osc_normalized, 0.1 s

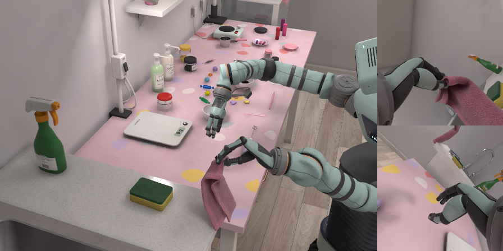R 734 -219 98, 14 11 -98, 77 61 18, 36, tips 13 15 104, 18 64 105, 3 64 105. L 911 143 300, 89 -24 -39, -31 30 -90, 0, tips 14 -30 106, 21 -43 106, 5 -41 107. Camera 1295 818 917, -34 -76 -56, -92 40 1

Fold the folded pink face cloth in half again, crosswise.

[0.000, 0.000, 0.000, 0.000, 0.000, 0.000, 0.10, 0.000, 0.000, 0.000, 0.000, 0.000, 0.000, 0.000, 0.000, 0.000, 0.000, 0.000, 0.000, 0.000, 0.000, 0.000, 1.00, 0.000, 0.000, 0.000, 0.000, 0.000, 0.000, 0.000, 0.000, 0.000]
